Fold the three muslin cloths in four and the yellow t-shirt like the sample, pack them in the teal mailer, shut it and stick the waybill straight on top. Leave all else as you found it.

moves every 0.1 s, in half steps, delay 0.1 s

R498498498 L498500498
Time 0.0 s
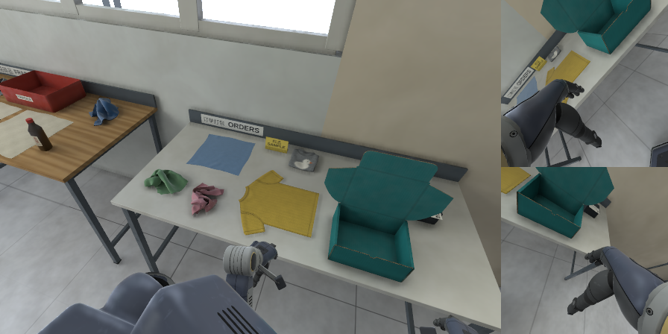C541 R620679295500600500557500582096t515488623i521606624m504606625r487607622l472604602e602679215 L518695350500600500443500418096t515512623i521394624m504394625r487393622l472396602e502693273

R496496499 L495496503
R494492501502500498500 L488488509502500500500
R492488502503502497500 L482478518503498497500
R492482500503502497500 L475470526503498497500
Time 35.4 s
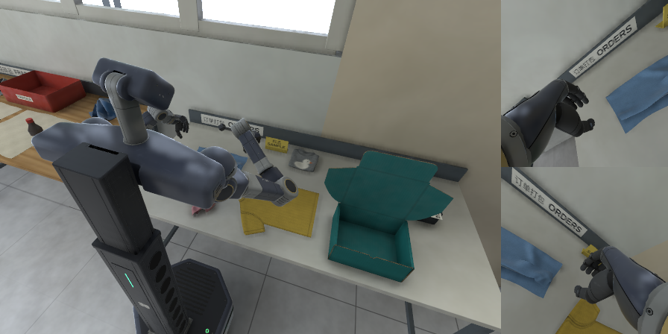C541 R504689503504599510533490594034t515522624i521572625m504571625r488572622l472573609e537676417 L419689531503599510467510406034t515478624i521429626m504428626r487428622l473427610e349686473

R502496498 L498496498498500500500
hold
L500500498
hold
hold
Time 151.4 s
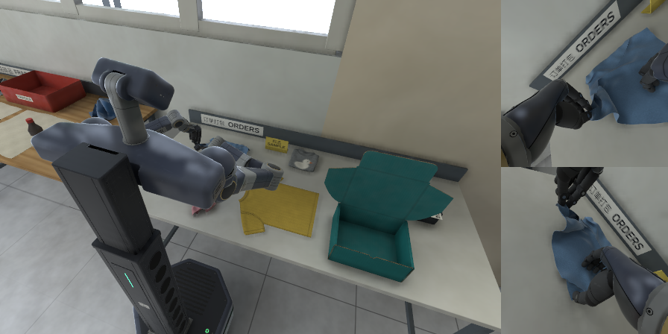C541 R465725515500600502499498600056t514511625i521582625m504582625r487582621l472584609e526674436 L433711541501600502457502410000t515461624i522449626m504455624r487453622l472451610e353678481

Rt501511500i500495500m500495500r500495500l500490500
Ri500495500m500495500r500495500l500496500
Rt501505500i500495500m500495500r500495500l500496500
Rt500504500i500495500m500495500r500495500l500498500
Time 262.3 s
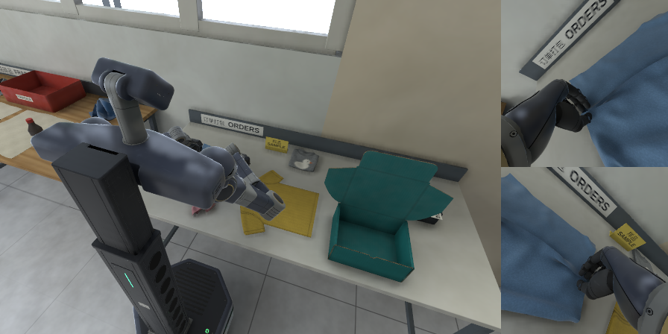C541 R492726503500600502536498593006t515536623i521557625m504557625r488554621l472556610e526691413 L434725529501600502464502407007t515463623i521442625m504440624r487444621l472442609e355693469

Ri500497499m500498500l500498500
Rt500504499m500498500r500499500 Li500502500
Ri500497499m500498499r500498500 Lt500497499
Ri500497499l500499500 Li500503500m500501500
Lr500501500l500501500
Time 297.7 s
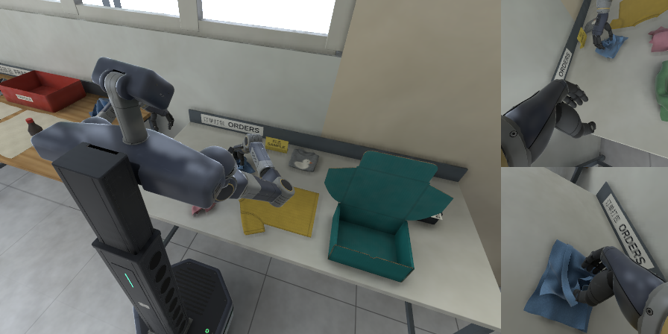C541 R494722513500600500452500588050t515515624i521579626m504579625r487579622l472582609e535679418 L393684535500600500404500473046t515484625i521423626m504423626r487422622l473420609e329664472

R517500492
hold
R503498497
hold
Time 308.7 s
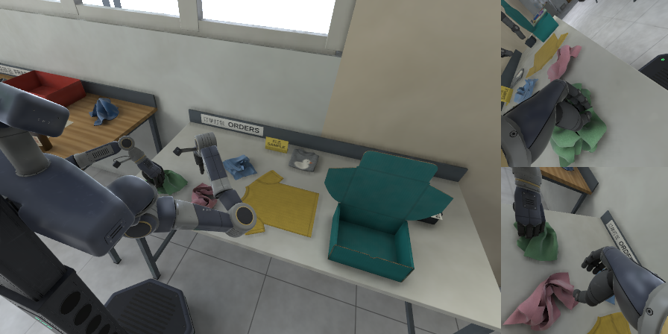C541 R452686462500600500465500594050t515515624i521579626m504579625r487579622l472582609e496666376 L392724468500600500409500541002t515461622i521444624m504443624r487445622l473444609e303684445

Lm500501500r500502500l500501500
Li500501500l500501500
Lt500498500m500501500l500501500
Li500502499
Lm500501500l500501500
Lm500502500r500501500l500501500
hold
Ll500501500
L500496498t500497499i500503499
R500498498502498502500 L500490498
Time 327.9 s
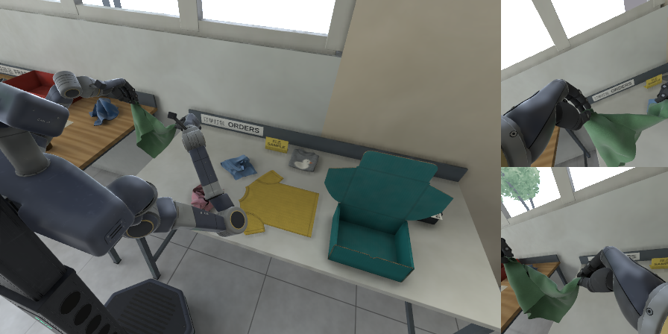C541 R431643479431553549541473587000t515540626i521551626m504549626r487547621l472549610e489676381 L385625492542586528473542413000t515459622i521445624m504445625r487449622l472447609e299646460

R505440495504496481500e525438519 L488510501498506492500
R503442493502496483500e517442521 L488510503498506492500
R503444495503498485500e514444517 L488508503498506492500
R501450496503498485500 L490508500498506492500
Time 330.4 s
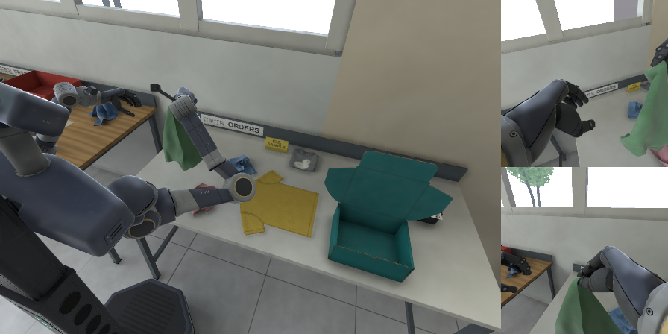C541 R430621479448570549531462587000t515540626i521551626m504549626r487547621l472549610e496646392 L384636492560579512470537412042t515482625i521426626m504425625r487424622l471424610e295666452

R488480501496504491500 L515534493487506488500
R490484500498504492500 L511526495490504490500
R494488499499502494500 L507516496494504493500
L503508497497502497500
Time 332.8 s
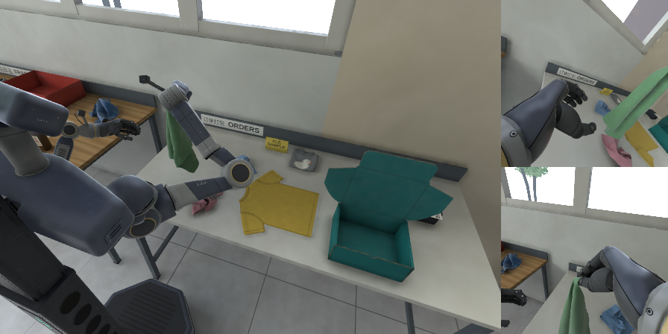C541 R428616480456576548530463588000t515540626i521551626m504549626r487547621l472549610e494636396 L376665488593531481478506403050t515486625i521421625m504421625r487420622l472419609e307706414

L497530495488498484500
L499522494491498488500
L499514496494498491500
L500506498
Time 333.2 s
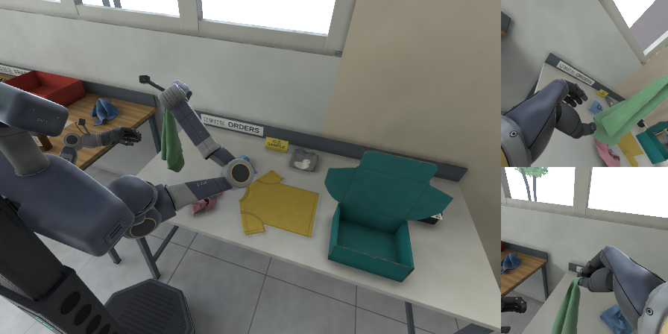C541 R428616480456576548530463588000t515540626i521551626m504549626r487547621l472549610e494636396 L376671487596519481480500402050t515486625i521421625m504421625r487420622l472419609e312709408

L500502498
hold
hold
hold
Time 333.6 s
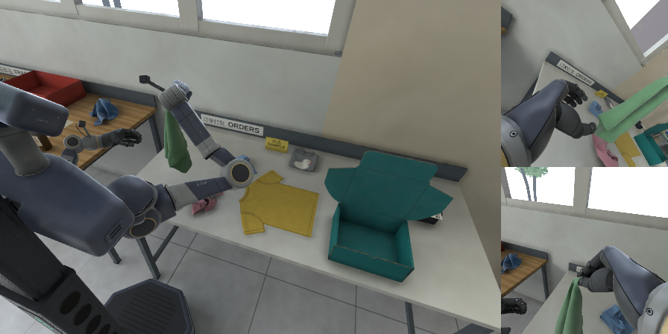C541 R428616480456576548530463588000t515540626i521551626m504549626r487547621l472549610e494636396 L376672487597518481480500402050t515486625i521421625m504421625r487420622l472419609e313709407

hold
hold
hold
hold
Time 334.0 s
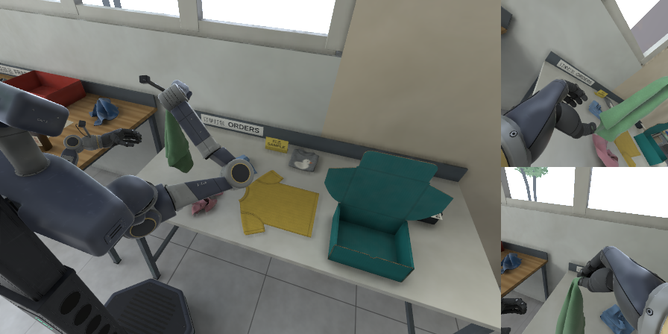C541 R428616480456576548530463588000t515540626i521551626m504549626r487547621l472549610e494636396 L376672487596518481480500402050t515486625i521421625m504421625r487420622l472419609e312709407

hold
hold
hold
hold
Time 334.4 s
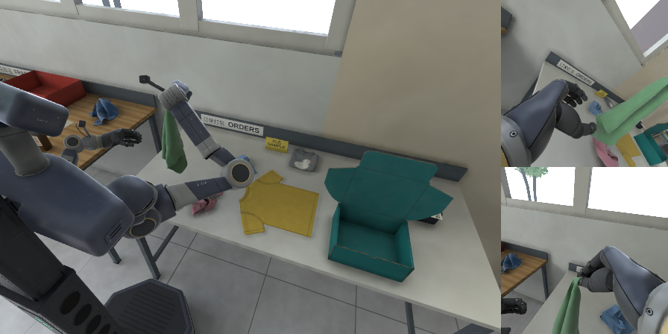C541 R428616480456576548530463588000t515540626i521551626m504549626r487547621l472549610e494636396 L376672487596518481480500402050t515486625i521421625m504421625r487420622l472419609e312709407

hold
hold
hold
hold
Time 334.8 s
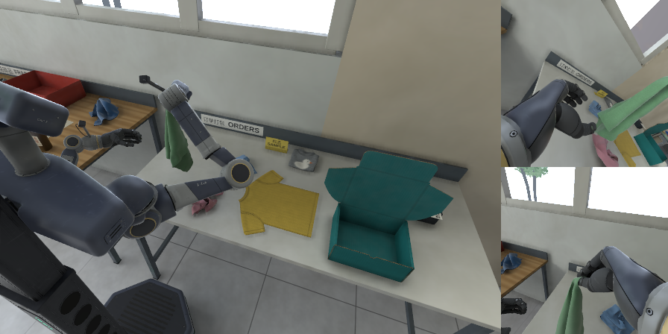C541 R428616480456576548530463588000t515540626i521551626m504549626r487547621l472549610e494636396 L376672487596518481480500402050t515486625i521421625m504421625r487420622l472419609e312709407

hold
hold
hold
hold
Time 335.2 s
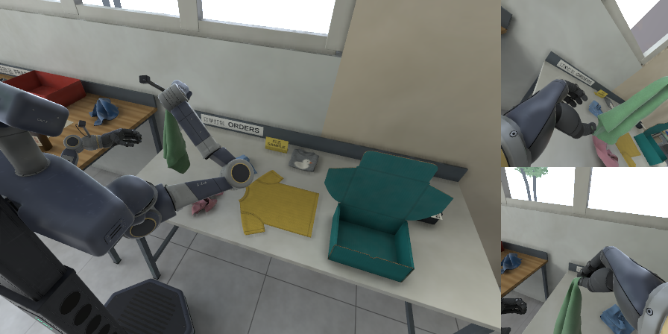C541 R428616480456576548530463588000t515540626i521551626m504549626r487547621l472549610e494636396 L376672487596518481480500402050t515486625i521421625m504421625r487420622l472419609e312709407

hold
hold
hold
hold
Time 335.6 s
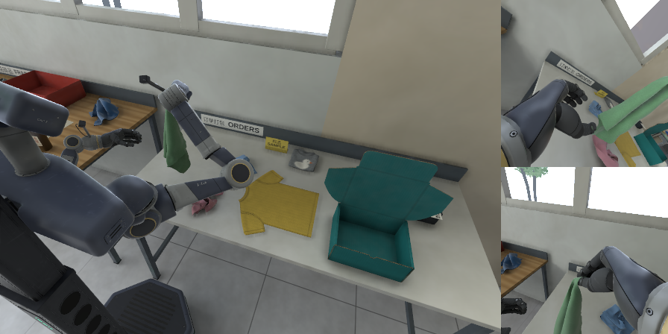C541 R428616480456576548530463588000t515540626i521551626m504549626r487547621l472549610e494636396 L376672487596518481480500402050t515486625i521421625m504421625r487420622l472419609e312709407

hold
hold
hold
hold
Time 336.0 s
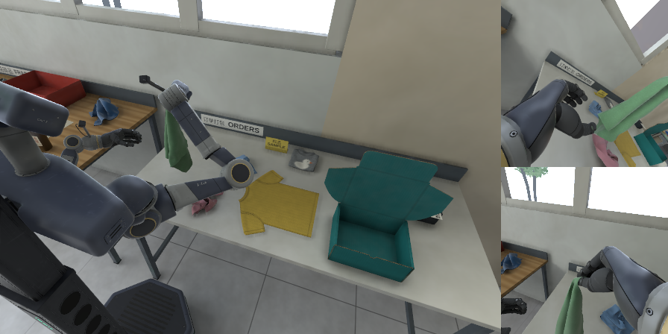C541 R428616480456576548530463588000t515540626i521551626m504549626r487547621l472549610e494636396 L376672487596518481480500402050t515486625i521421625m504421625r487420622l472419609e312709407

hold
hold
hold
hold
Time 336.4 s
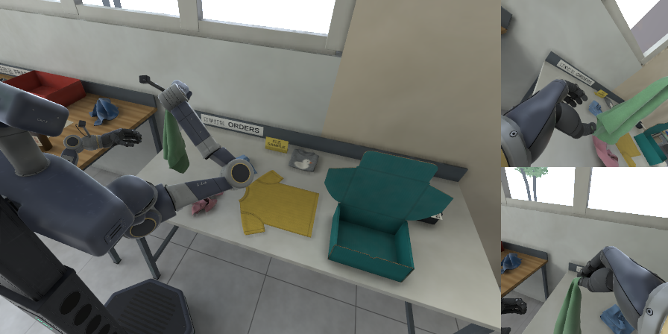C541 R428616480456576548530463588000t515540626i521551626m504549626r487547621l472549610e494636396 L376672487596518481480500402050t515486625i521421625m504421625r487420622l472419609e312709407

hold
hold
hold
hold
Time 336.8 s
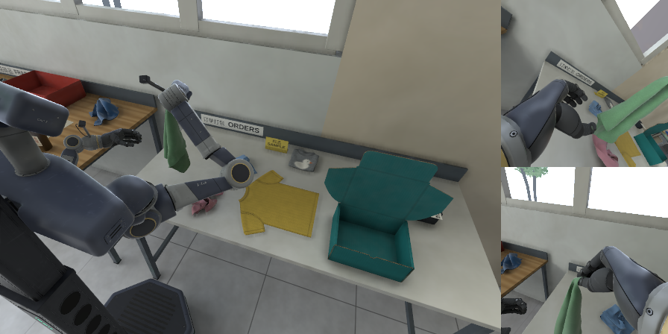C541 R428616480456576548530463588000t515540626i521551626m504549626r487547621l472549610e494636396 L376672487596518481480500402050t515486625i521421625m504421625r487420622l472419609e312709407

hold
hold
hold
hold
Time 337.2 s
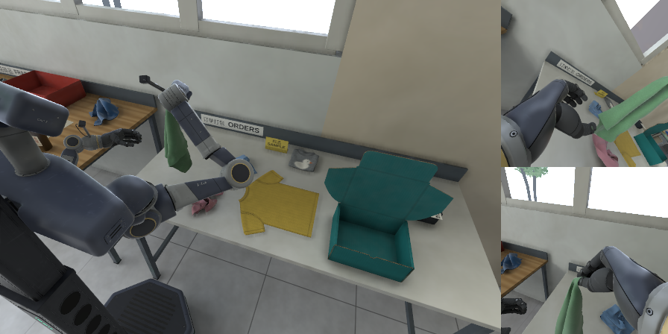C541 R428616480456576548530463588000t515540626i521551626m504549626r487547621l472549610e494636396 L376672487596518481480500402050t515486625i521421625m504421625r487420622l472419609e312709407

hold
hold
hold
hold
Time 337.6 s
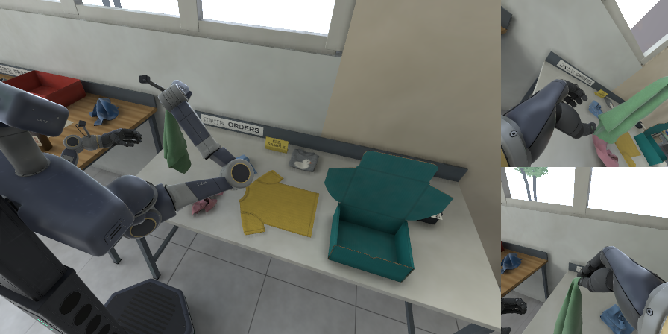C541 R428616480456576548530463588000t515540626i521551626m504549626r487547621l472549610e494636396 L376672487596518481480500402050t515486625i521421625m504421625r487420622l472419609e312709407

hold
hold
hold
hold
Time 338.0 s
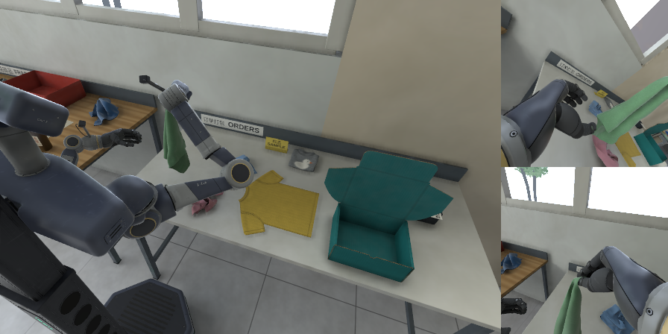C541 R428616480456576548530463588000t515540626i521551626m504549626r487547621l472549610e494636396 L376672487596518481480500402050t515486625i521421625m504421625r487420622l472419609e312709407

hold
hold
hold
hold
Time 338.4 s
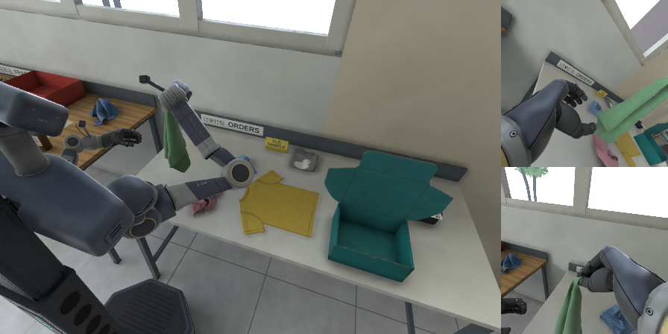C541 R428616480456576548530463588000t515540626i521551626m504549626r487547621l472549610e494636396 L376672487596518481480500402050t515486625i521421625m504421625r487420622l472419609e312709407

hold
hold
hold
hold
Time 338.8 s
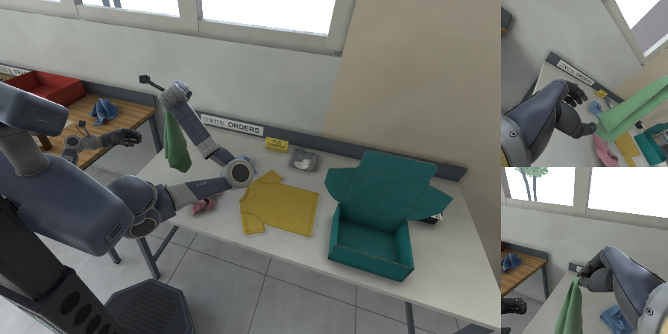C541 R428616480456576548530463588000t515540626i521551626m504549626r487547621l472549610e494636396 L376672487596518481480500402050t515486625i521421625m504421625r487420622l472419609e312709407

hold
hold
hold
hold
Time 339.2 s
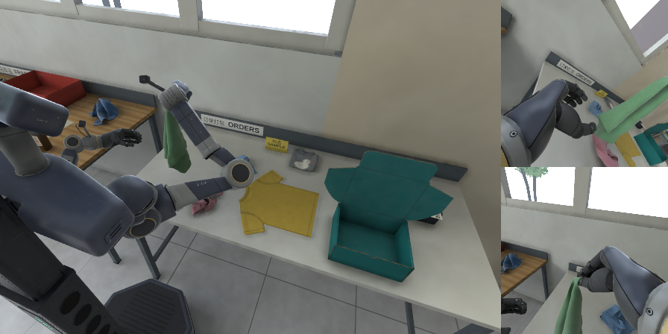C541 R428616480456576548530463588000t515540626i521551626m504549626r487547621l472549610e494636396 L376672487596518481480500402050t515486625i521421625m504421625r487420622l472419609e312709407

hold
hold
hold
hold
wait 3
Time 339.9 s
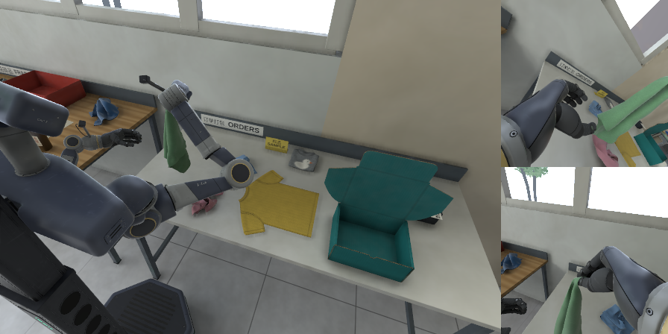C541 R428616480456576548530463588000t515540626i521551626m504549626r487547621l472549610e494636396 L376672487596518481480500402050t515486625i521421625m504421625r487420622l472419609e312709407

hold
hold
hold
hold
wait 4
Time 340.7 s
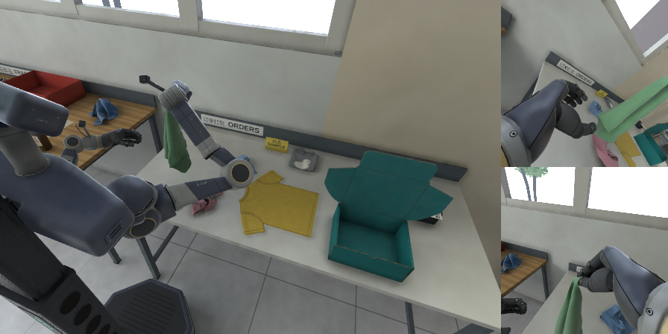C541 R428616480456576548530463588000t515540626i521551626m504549626r487547621l472549610e494636396 L376672487596518481480500402050t515486625i521421625m504421625r487420622l472419609e312709407

hold
hold
hold
hold
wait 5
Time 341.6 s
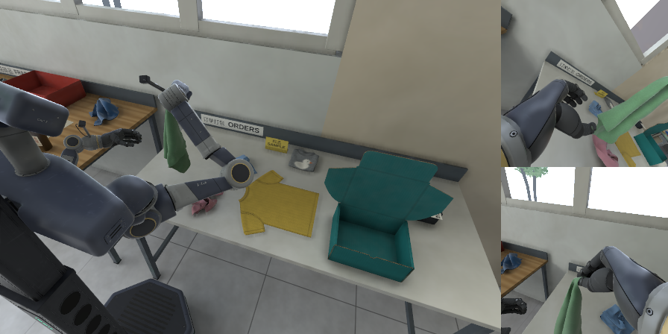C541 R428616480456576548530463588000t515540626i521551626m504549626r487547621l472549610e494636396 L376672487596518481480500402050t515486625i521421625m504421625r487420622l472419609e312709407

hold
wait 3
R500498498500498498500
R498496498502494498500
R497496497502488498500
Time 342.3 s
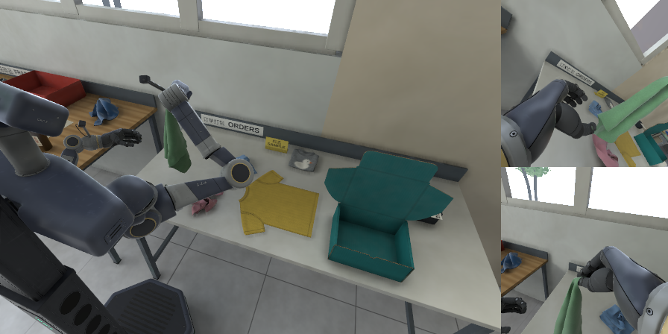C541 R427616480455576547528462588000t514540626i521551626m504549626r487547621l472549610e494636396 L376672487596518481480500402050t515486625i521421625m504421625r487420622l472419609e312709407

R497496497501484496500
R497494497501482494500
R497492497503478493500e500504500
R495492497503478495500
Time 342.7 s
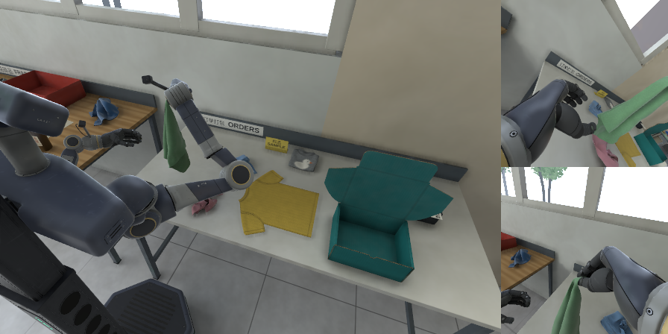C541 R427615479453578542516461591000t514540626i521551626m503549626r487547621l472549610e494638396 L376672487596518481480500402050t515486625i521421625m504421625r487420622l472419609e312709407

R497494497501478496500
R495494497501478494500
R495494497503478493500
R495494497503476493500
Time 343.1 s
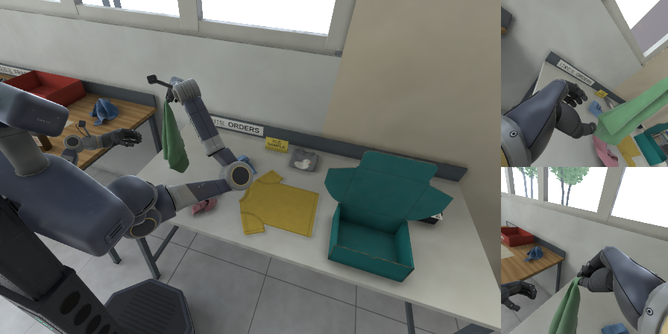C541 R426614479450579535499459591000t514540626i521551626m503550626r487547621l472549610e493639397 L376672487596518481480500402050t515486625i521421625m504421625r487420622l472419609e312709407

R495494497501476494500
R495494497501478494500
R495492497503478495500
R495492497503478493500
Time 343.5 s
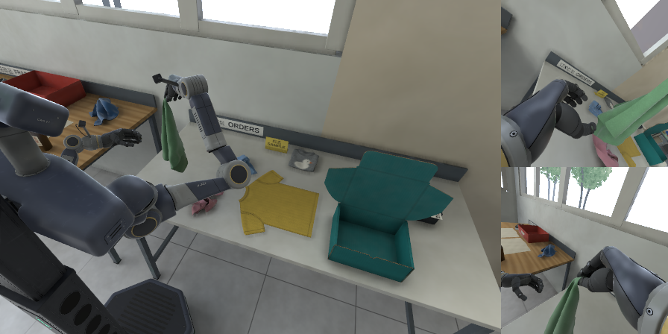C541 R425613479448581526479458588000t514540626i521551626m503550626r487547621l472549610e490640401 L376672487596518481480500402050t515486625i521421625m504421625r487420622l472419609e312709407

R495494497501478494500
R495494497501478494500
R495494497503478493500e489490515
R495494497503478493500
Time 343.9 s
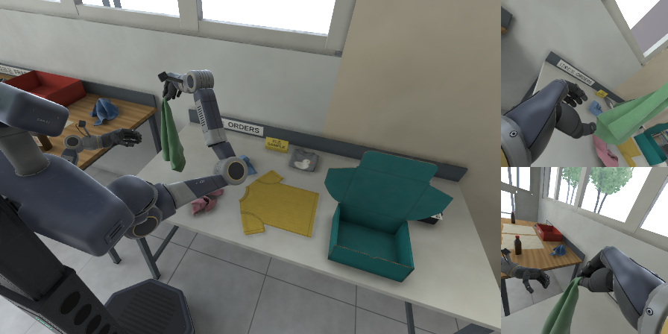C541 R424612478448584519464459584000t514540626i521551626m503550626r487547621l472549610e488640404 L376672487596518481480500402050t515486625i521421625m504421625r487420622l472419609e312709407

R495494497501478494500
R495492497501478494500
R495492497503478493500
R493494497503478493500
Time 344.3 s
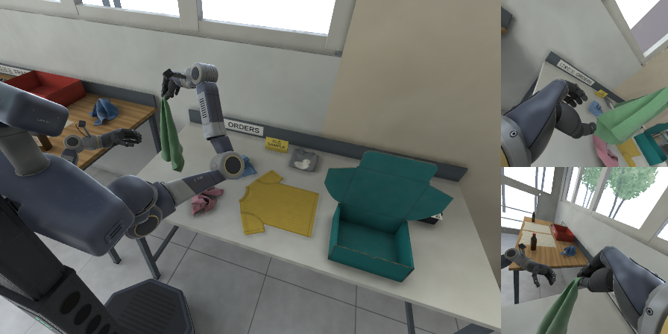C541 R423611478450586511449460576000t514540626i521551626m503550626r487547621l472549610e485637407 L376672487596518481480500402050t515486625i521421625m504421625r487420622l472419609e312709407

R493494497501478494500
R495494497501478494500
R495494497501476494500
R495494497503476493500
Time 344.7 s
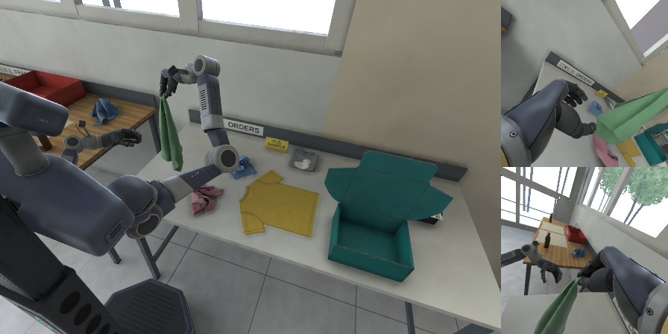C541 R422610478453588502433463564000t514540626i521551626m503550626r487547621l472549610e480633413 L376672487596518481480500402050t515486625i521421625m504421625r487420622l472419609e312709407

R495492497503478493500
R495494497501482496500
R495494495501484496500
R497496497501486496500
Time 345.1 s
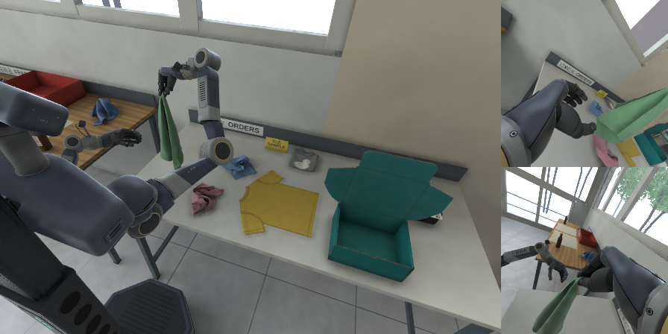C541 R421609477456590497424464554000t514540626i521551626m503550626r487547621l472549610e476629415 L376672487597518481480500402050t515486625i521421625m504421625r487420622l472419609e312709407

R497498497501490496500
hold
hold
hold
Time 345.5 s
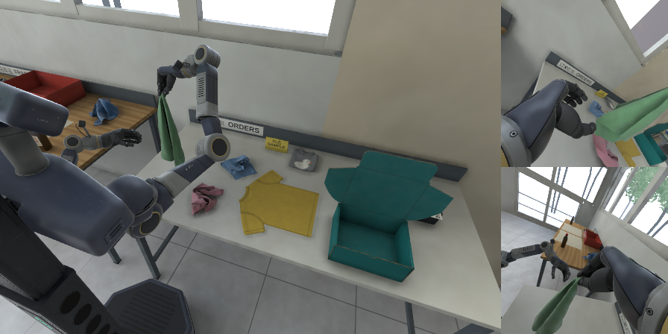C541 R421609477459591495420466549000t514540626i521551626m503550626r487547621l472549610e474627417 L376672487597518481480500402050t515486625i521421625m504421625r487420622l472419609e312709407

hold
R500498498
hold
hold
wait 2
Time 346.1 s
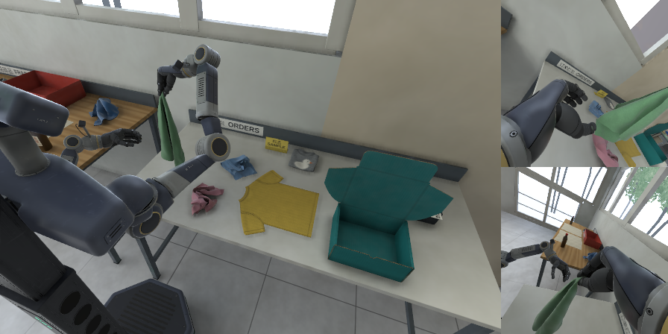C541 R421609477459591495420466549000t514540626i521551626m503550626r487547621l472549610e474627417 L376672487596518481480500402050t515486625i521421625m504421625r487420622l472419609e312709407

hold
hold
hold
hold
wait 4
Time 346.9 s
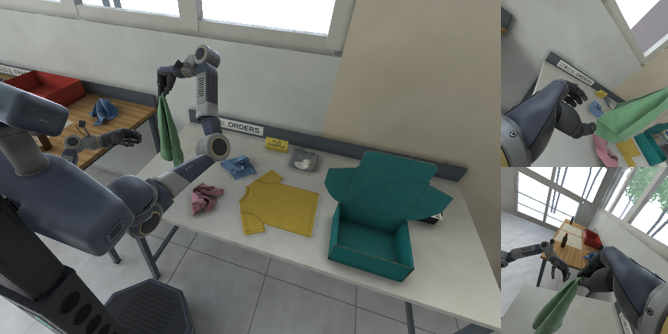C541 R421609477459591495420466549000t514540626i521551626m503550626r487547621l472549610e474627417 L376672487596518481480500402050t515486625i521421625m504421625r487420622l472419609e312709407

hold
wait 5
L505500493t500496499i500501500m500501500r500502500l500501500
L512500489t500493499i500505500m500505500r500505500l500504500
L521502483500502498500t500494500r500506500
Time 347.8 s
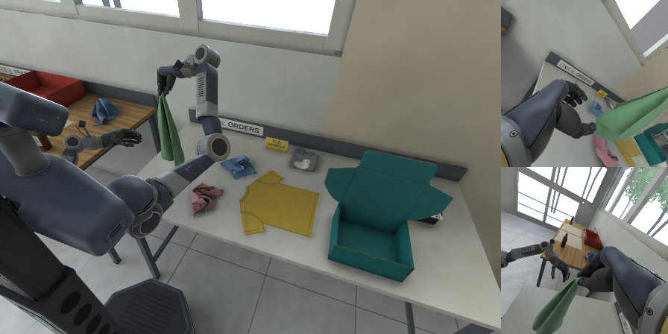C541 R421609477459591495420466549000t514540626i521551626m503550626r487547621l472549610e474627417 L376672487597518481480500402048t515484624i521421625m504421625r487421622l472419609e313709407

L528502478500504498500t500496500i500505500m500505500r500506500l500504500
L533504474t500497500i500504500m500505500r500505500l500504500
L537504471500504500500t499500500i499500500m500500501l500505500
L538504469500504498500t500496499i500502500m500501500
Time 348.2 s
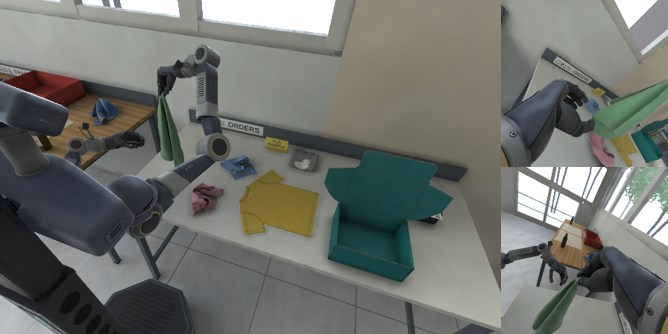C541 R421609477459591495420466549000t514540626i521551626m503550626r487547621l472549610e474627417 L382672483596517479479500402037t515479624i521427625m504427625r487428622l472424609e316710404

L538504469500504498500t500499500i500502500m500502500
L539504471t500498500i500502500m500502500
L539506471500504498500t500500501i500502500m500502500
L538504469t500497500
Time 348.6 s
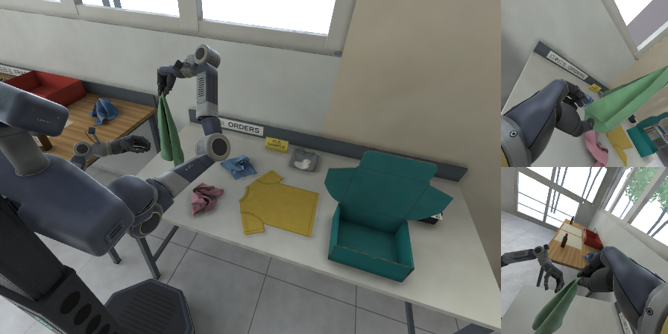C541 R421609477459591495420466549000t514540626i521551626m503550626r487547621l472549610e474627417 L390674477596516476476500403033t515477624i521429625m504429625r487429622l472427609e320712400

L537504471500504498500t500501500i500499500
L533504474t500501500i500500501
L528504478502502500500i500500501
L522502481502502500500i500501500
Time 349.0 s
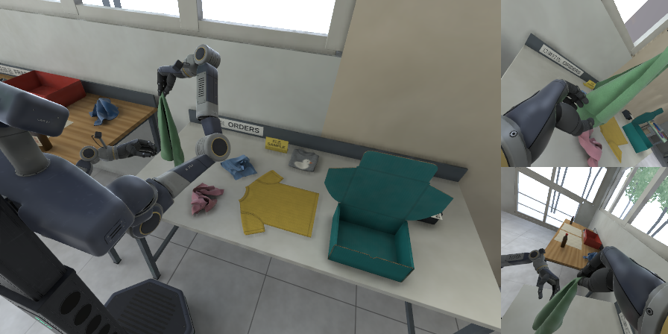C541 R421609477459591495420466549000t514540626i521551626m503550626r487547621l472549610e474627417 L399675471595514474473500404032t515476624i521429625m504429625r487429622l472427609e323712396

L515502486500502500500
L507500492
hold
hold
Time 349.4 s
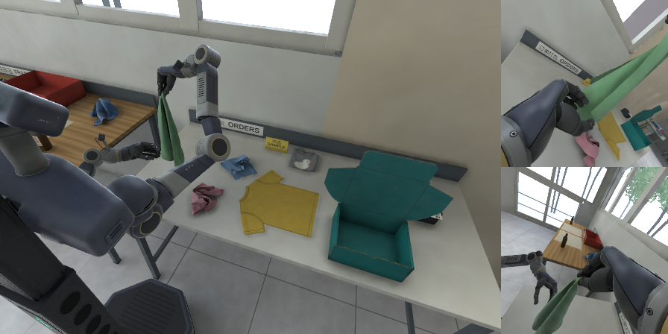C541 R421609477459591495420466549000t514540626i521551626m503550626r487547621l472549610e474627417 L402675468595514472472500404032t515477624i521430625m504429625r487429622l472427609e324713395

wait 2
L505498495
L512496491
L520496487
L526494486
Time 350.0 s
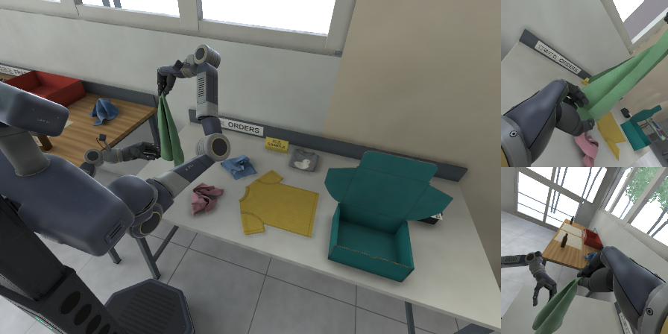C541 R421609477459591495420466549000t514540626i521551626m503550626r487547621l472549610e474627417 L404675467595515472472500404032t515477624i521430625m504429625r487429622l472427609e324713395

L527494484
L527494484
L522494487
L514496491
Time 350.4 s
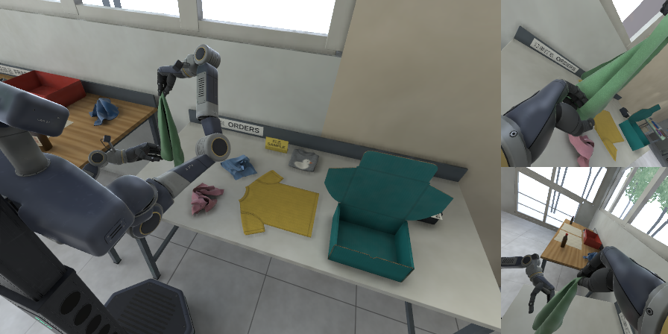C541 R421609477459591495420466549000t514540626i521551626m503550626r487547621l472549610e474627417 L411674464595514472472500404032t515477624i521430625m504429625r487429622l472427609e324712395

hold
L501498496
hold
hold
L498500500t500496500i500504500m500504500r500505500l500504500
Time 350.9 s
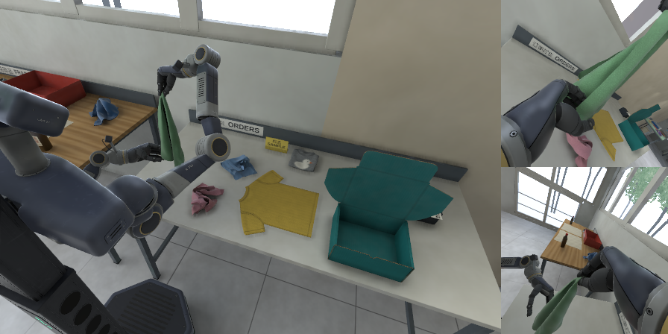C541 R421609477459591495420466549000t514540626i521551626m503550626r487547621l472549610e474627417 L412674463595515472472500404032t515477624i521430625m504429625r487429622l472427609e324712395

L500500502t500490500i500505500m500510500r500506500l500505500e488500513
L501498504t500495500i500505500m500505500r500506500l500505500e489500515
Lt500495500i500505500m500506500r500506500l501506500e494498510
L500500500t500496500i500505500m500503500l501505500
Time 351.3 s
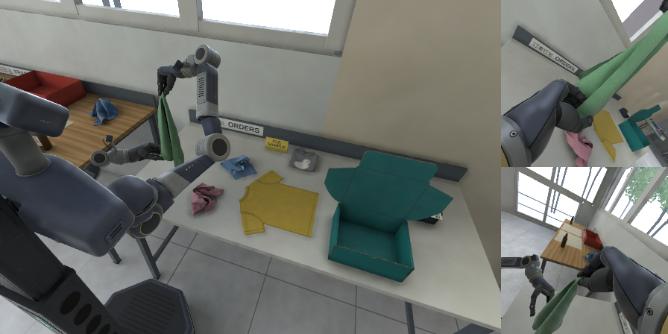C541 R421609477459591495420466549000t514540626i521551626m503550626r487547621l472549610e473627417 L412674464595514472472500404019t515470624i521435625m504436625r487436622l472433610e323712397

Lt500497499i500501499m500502499
Lt500492498i500504499m500503499
Lt500499500i500501500m500501500
Lt500496499i500504500m500502500
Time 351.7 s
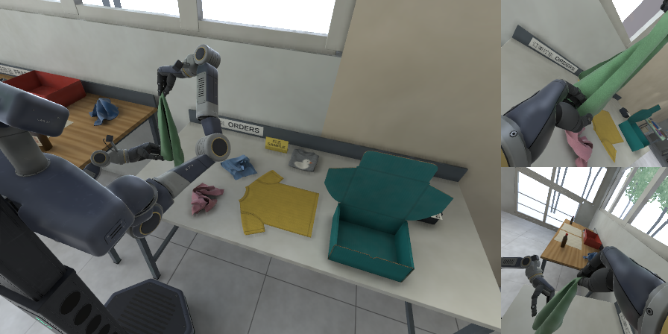C541 R421609477459591495420466549000t514540626i521551626m503550626r487547621l472549610e474627417 L412674464595514472472500404010t515465623i521439625m504440625r487439622l473437609e323712397

Lt501495499i500504500
Lt500502500i500500501m500499500
Lt500504501i500498500m500499500
Li500498500
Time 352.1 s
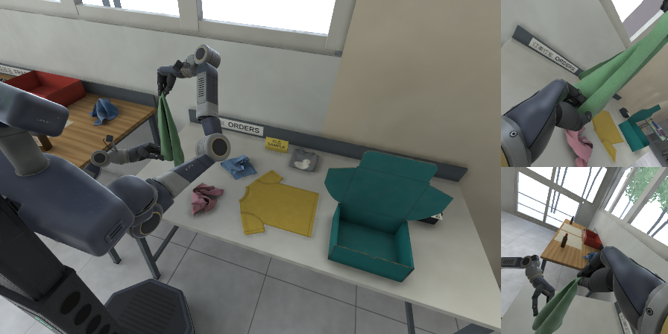C541 R421609477459591495420466549000t514540626i521551626m503550626r487547621l472549610e474627417 L412674464595514472472500404007t516463623i521441625m504440625r487439622l473437609e323712397

Lt500499501i500505500m500504500r500505500l500505500
Lt500497500i500504500r500506500
Lt500496500i500505500m500504500r500506499l500506500
Lt500496500i500506500m500505500r500506499l500506500
